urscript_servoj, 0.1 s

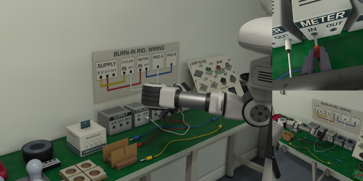R joints -31 92 102 109 131 69 -83, 816 -190 48, 62 -6 -78, -9 -100 0, 12. Torso joints 616. Base. Camera -127 924 637, 68 -67 -29, -70 -72 0
servoj([-0.5474, 1.6057, 1.7854, 1.8957, 2.2928, 1.2082, -1.4562])
rq_move(227)
set_torso([0.616])
set_base([0.000, 0.000, 0.0000])

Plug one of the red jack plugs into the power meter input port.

servoj([-0.5383, 1.6042, 1.7819, 1.8665, 2.2855, 1.1963, -1.4369])
rq_move(255)
